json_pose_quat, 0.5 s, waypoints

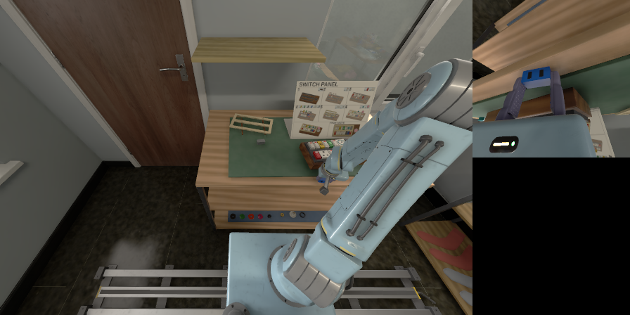R 411 -189 22, 20 -4 -98, 21 98 0, 41. Base. Camera 17 186 636, 64 1 -77, 2 -100 0
{"arm": {"position": [0.411, -0.189, 0.022], "rotation": [0.103, 0.103, 0.989, -0.011], "gripper": 0.041}, "base": [0.000, 0.000, 0.000]}

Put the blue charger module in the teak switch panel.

{"arm": {"position": [0.410, -0.184, 0.034], "rotation": [0.092, 0.089, 0.992, -0.022], "gripper": 0.031}}
